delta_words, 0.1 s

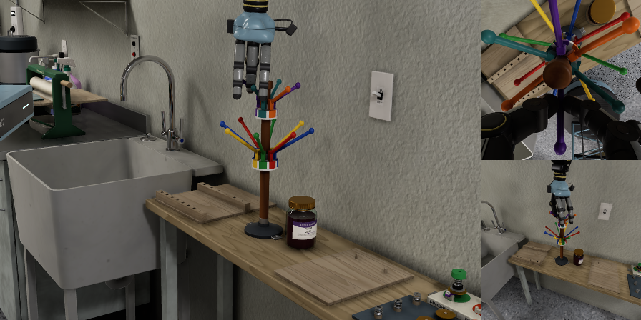R 28 219 1592, -4 100 9, -3 9 -100, 2, tips 0 -14 175, 30 95 176, 0 11 178, -30 95 176. Camera 612, 0 25 97, 100 -1 0

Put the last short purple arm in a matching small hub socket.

R right 3 down 4 tipaway 0 close 2t500519491i500501500m500471484r500500500
